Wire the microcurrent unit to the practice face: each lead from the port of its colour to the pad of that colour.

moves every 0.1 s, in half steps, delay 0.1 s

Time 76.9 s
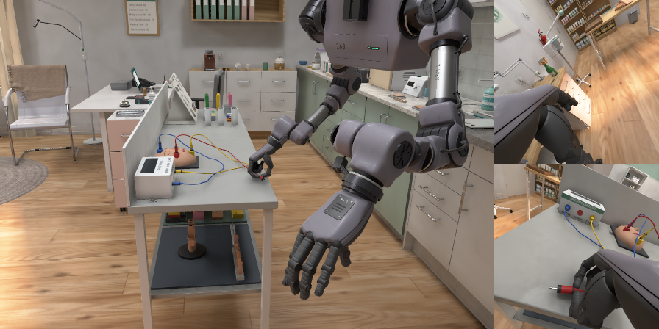C519 R510634604505597477401507508000t515537607i521553609m505543571r489540563l473537557e595547646 L527591387500600500584500555096t515512623i526395624m505394625r484394622l460398603e602559456

R468462488500538500500m500500497l500500498
R456466482500554500500t501505498m500500497r500500497l500500498
R446472478498562500500t501506498i500494497m500500497l500501498
R438476477498564500500i499493496m500500497r500501497l500501498
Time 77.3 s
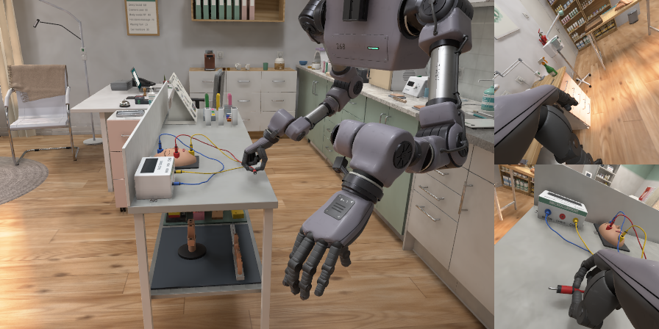C519 R503627602499597477407507535000t515537607i521553609m505543567r489540560l473537554e595550641 L527591387500600500584500555096t515512623i526395624m505394625r484394622l460398603e602559456

R434482477500566498500t501507497m500500497l500501498
R432486475500566498500t502509497i499491495r500501498l500501498
R430492473500566498500m500501498r500501499
R428494473500566498500r500501499l500501499
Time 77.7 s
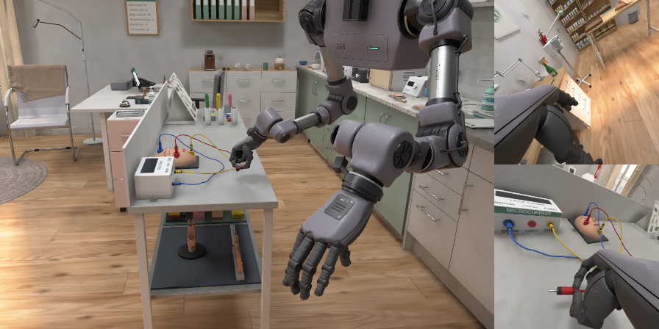C519 R489623597489597478432509573000t514538608i521552609m505543564r488541557l473539552e587563625 L527591387500600500584500555096t515512623i526395624m505394625r484394622l460398603e602559456

R426498473500566498500t502509496r500501499l500501499
R426500475500564498500
R426504475500564498500
R424506475500566498500
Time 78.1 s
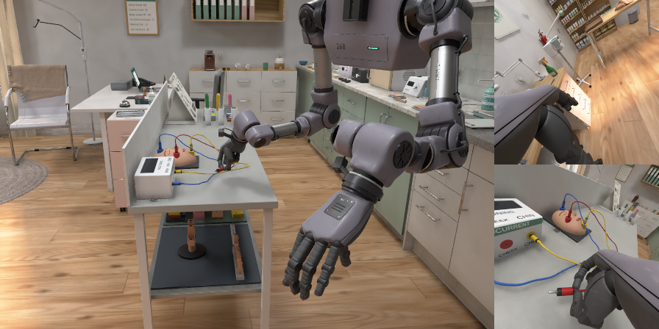C519 R474623592481597484472510595000t514538608i521552610m505544563r488542556l472540551e568572609 L527591387500600500584500555096t515512623i526395624m505394625r484394622l460398603e602559456

R424510475500566498500
R430514479500560498500
R438516483500554498500
R452516488500540500500
